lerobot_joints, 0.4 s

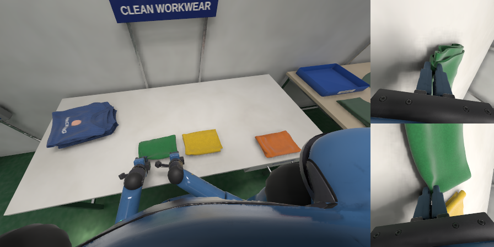R joints -51 -14 115 -36 -75 146, 402 -16 848, 69 -4 -72, 72 -3 70, 8. L joints -14 -28 125 -9 -54 -77, 411 162 848, 69 -4 -72, 72 -4 69, 10. Torso joints 681. Base. Head -12 55. Camera 100 -15 1597, 56 -12 -82, -21 -98 0
{"right_j1.pos": -51.3, "right_j2.pos": -13.9, "right_j3.pos": 114.9, "right_j4.pos": -35.9, "right_j5.pos": -75.0, "right_j6.pos": 145.5, "right_grip.pos": 8, "left_j1.pos": -13.9, "left_j2.pos": -28.0, "left_j3.pos": 124.8, "left_j4.pos": -8.9, "left_j5.pos": -53.6, "left_j6.pos": -76.7, "left_grip.pos": 10, "t1.pos": 681.4, "forward.pos": 0.0, "left.pos": 0.0, "turn_left.pos": 0.0, "pan.pos": -12.1, "tilt.pos": 55.0}

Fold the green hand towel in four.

{"right_j1.pos": -51.5, "right_j2.pos": -14.0, "right_j3.pos": 114.7, "right_j4.pos": -36.0, "right_j5.pos": -75.0, "right_j6.pos": 145.9, "right_grip.pos": 6, "left_j1.pos": -13.9, "left_j2.pos": -28.1, "left_j3.pos": 124.6, "left_j4.pos": -8.9, "left_j5.pos": -53.5, "left_j6.pos": -76.7, "left_grip.pos": 7, "t1.pos": 681.4, "forward.pos": 0.0, "left.pos": 0.0, "turn_left.pos": 0.0, "pan.pos": -12.1, "tilt.pos": 55.0}
